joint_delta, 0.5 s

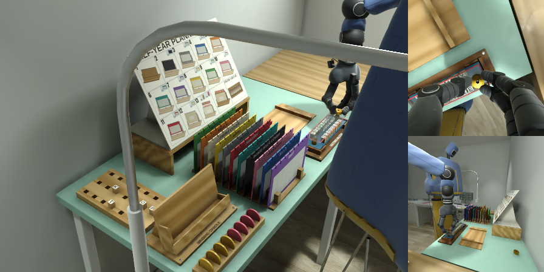R joints 98 60 -123 117 -65 -8 -115, 608 -393 75, 0 0 -100, -18 -98 0, 15, tips 0 -19 176, 15 18 177, -15 18 177. Torso joints 811. Base. Camera -278 716 856, 71 -44 -56, -53 -85 0

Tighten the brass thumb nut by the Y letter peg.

R479509531497487497980485t500515494i500490497m500488496 B500500500
